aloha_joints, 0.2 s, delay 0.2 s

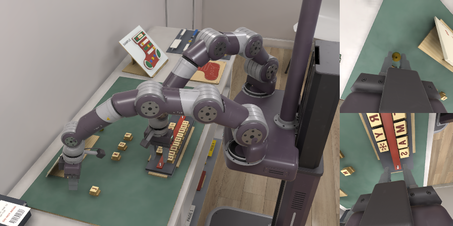R joints -51 38 25 71 -1 45 143, 363 181 72, 1 0 -100, -100 2 -1, 36. L joints 19 57 13 53 0 47 4, 611 374 59, 17 5 -98, 38 -92 2, 24. Torso joints 690. Base. Camera 21 1082 991, 25 -76 -60, -95 -30 -2
[0.323, 0.999, 0.222, 0.931, 0.003, 0.812, 0.069, 0.26, -0.889, 0.660, 0.436, 1.246, -0.010, 0.787, 2.491, 0.38, 0.690, 0.000, 0.000, 0.000]

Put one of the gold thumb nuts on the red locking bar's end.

[0.269, 0.623, 0.423, 1.334, -0.155, 0.623, 0.735, 0.21, -0.719, 0.486, 0.505, 1.425, -0.007, 0.714, 2.521, 0.38, 0.690, 0.000, 0.000, -0.001]
